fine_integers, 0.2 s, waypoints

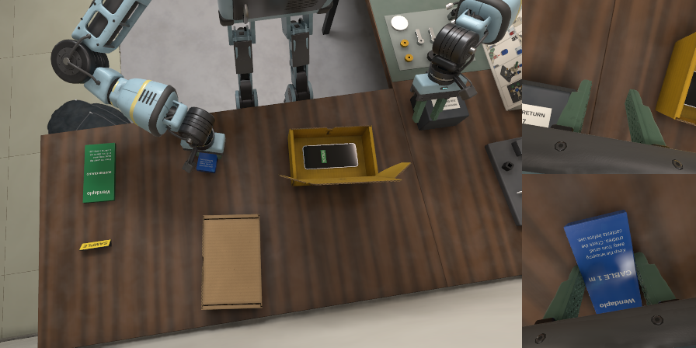R 393 -263 14, -1 0 -100, -29 -96 0, 54. L 424 332 143, 43 -2 -90, -2 -100 1, 40. Base. Camera 747 -172 1008, -26 5 -96, 16 99 1
39319,-26255,1363,-31043,4566,118,5426,42411,33172,14343,30471,-306,6821,3961,0,0,0

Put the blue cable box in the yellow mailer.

39319,-26256,2363,-31031,4569,111,5280,42423,33174,14340,30463,-276,6846,3961,3,-11,0
